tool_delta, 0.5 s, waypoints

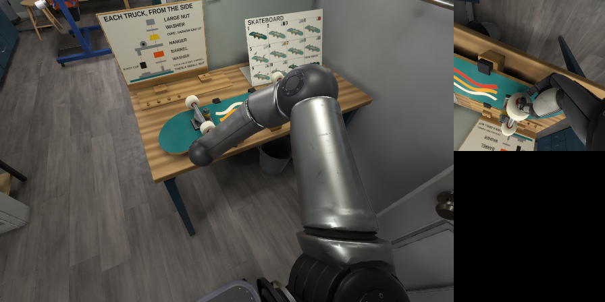R -59 533 489, 5 9 100, -16 98 -8, 3, tips 13 27 104, 14 47 105, 5 37 57, -8 34 50. Base. Head -25 52. Camera 635, 0 79 62, 100 0 0

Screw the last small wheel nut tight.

R499497499447499589497t501511497i501490496m500500498r500500498 B500500500
